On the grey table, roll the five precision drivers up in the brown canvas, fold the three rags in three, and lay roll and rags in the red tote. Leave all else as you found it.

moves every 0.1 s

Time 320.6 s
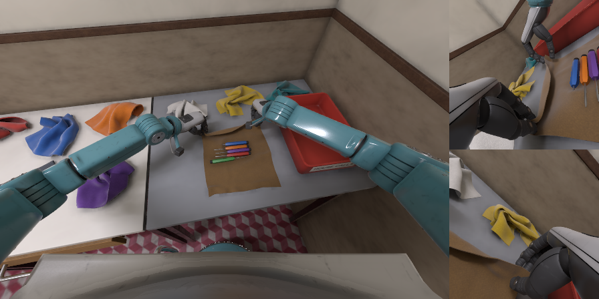C558 R533630364498599515487485598017t515531624i521563625m504563625e593579286 L482633353523594526438534430000t516460625i523447626m504451626e406587273 E500557

R494482493495500499500t500497500i500503500m500503500
R492485492495500499500t500494500i500506500m500506500
R492489491496500500500t501498500i500502500m500502500
R491494490496500500500t501494500i500506500m500506500
R491498489495500499500t500498500i500502500m500502500
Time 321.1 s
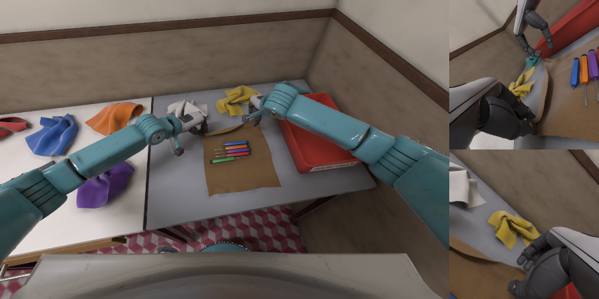C558 R529623360499600507487493599029t515525624i521569625m504569625e592577288 L482633353523594526438534430000t516460625i523447626m504451626e406587273 E500557

R489500488495499499500t500493500i500506500m500506500
R488500486495499499500t500498500i500502500m500502500
R488500485495499499500t500493500i500507500m500507500e495498504
R488501485496500499500t500498500i500502500m500502500e495498503
R488502485496500500500t500493500i500506500m500506500
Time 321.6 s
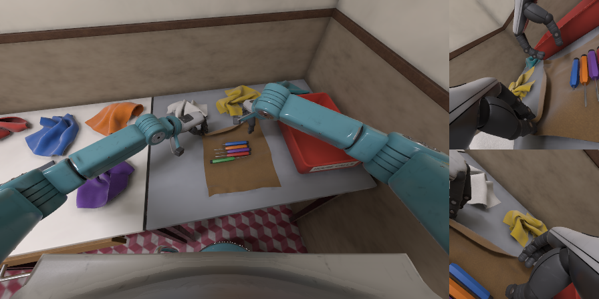C558 R523623352501600498486502599043t515518624i521576625m504576625e589576289 L482633353523594526438534430000t516460625i523447626m504451626e406587273 E500557

R488502485495499500500
R489502486495499499500
R489503488495500499500
R490506488496500500500
R491510488496500500500
